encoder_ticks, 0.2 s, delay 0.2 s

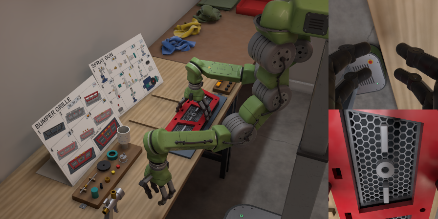R joints -11 -16 47 62 143 112 -25, 450 -125 54, 0 -1 -100, -100 1 0, 126, tips 18 -79 144, 18 77 145, -18 77 145, -18 -78 144. L joints 47 -11 40 76 131 132 -111, 346 481 117, 0 0 -100, 96 -27 0, 29, tips 18 23 146, 18 -23 146, -18 -23 146, -18 23 146. Torso joints 834. Base. Camera -100 1379 1209, 35 -74 -58, -91 -42 0
1919,1861,2580,2749,3675,3321,1769,126,18,-79,144,18,77,145,-18,77,145,-18,-78,144,2582,1928,2501,2908,3543,3555,785,29,18,23,146,18,-23,146,-18,-23,146,-18,23,146,834,0,0,2048

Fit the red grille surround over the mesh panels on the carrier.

1919,1870,2563,2743,3685,3299,1780,125,18,-67,148,18,55,151,-18,53,152,-18,-52,151,2582,1929,2501,2907,3543,3555,785,30,18,23,146,18,-24,146,-18,-24,147,-18,24,147,834,0,0,2048
